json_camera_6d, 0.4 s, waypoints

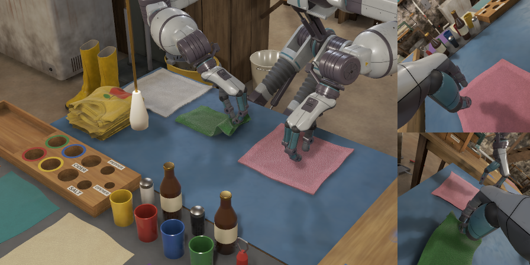R 112 -52 1789, 12 87 48, 75 24 -62, 1, tips 22 50 151, 29 72 155, 6 72 153. L 282 47 1582, 4 82 56, 75 -40 53, 28, tips 22 -34 154, 30 -82 155, 6 -82 154. Base. Camera 1805, -3 -83 -55
{"right": {"position": [0.112, -0.052, 1.789], "rotation": [0.656, -0.430, 0.621, 0.746, 0.241, -0.621], "gripper": 0.001, "thumb": [0.022, 0.050, 0.151], "index": [0.029, 0.072, 0.155], "middle": [0.006, 0.072, 0.153]}, "left": {"position": [0.282, 0.047, 1.582], "rotation": [-0.660, -0.400, 0.636, 0.750, -0.400, 0.526], "gripper": 0.028, "thumb": [0.022, -0.034, 0.154], "index": [0.030, -0.082, 0.155], "middle": [0.006, -0.082, 0.154]}, "base": [0.000, 0.000, 0.000]}

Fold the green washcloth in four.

{"right": {"position": [0.088, -0.085, 1.790], "rotation": [0.657, -0.429, 0.620, 0.729, 0.151, -0.667], "gripper": 0.000, "thumb": [0.024, 0.070, 0.143], "index": [0.029, 0.056, 0.148], "middle": [0.006, 0.064, 0.150]}, "left": {"position": [0.282, 0.047, 1.583], "rotation": [-0.660, -0.399, 0.637, 0.750, -0.401, 0.526], "gripper": 0.028, "thumb": [0.022, -0.034, 0.154], "index": [0.030, -0.082, 0.155], "middle": [0.006, -0.082, 0.154]}, "base": [0.000, 0.000, 0.000]}
